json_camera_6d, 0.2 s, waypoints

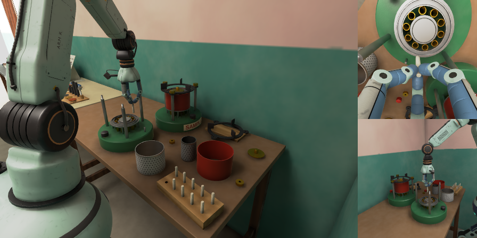R -211 -84 895, 2 91 42, 43 -39 82, 3, tips 0 -7 146, 9 5 146, -9 6 146. Base. Camera 506, -2 -90 -43
{"arm": {"position": [-0.211, -0.084, 0.895], "rotation": [-0.902, -0.160, 0.401, 0.431, -0.385, 0.816], "gripper": 0.003, "thumb": [0.000, -0.007, 0.146], "index": [0.009, 0.005, 0.146], "middle": [-0.009, 0.006, 0.146]}, "base": [0.000, 0.000, 0.000]}

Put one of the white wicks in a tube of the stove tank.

{"arm": {"position": [-0.228, -0.087, 0.931], "rotation": [-0.903, -0.167, 0.396, 0.430, -0.390, 0.815], "gripper": 0.001, "thumb": [0.000, 0.006, 0.139], "index": [-0.010, -0.004, 0.134], "middle": [0.009, -0.005, 0.134]}, "base": [0.000, 0.000, 0.000]}
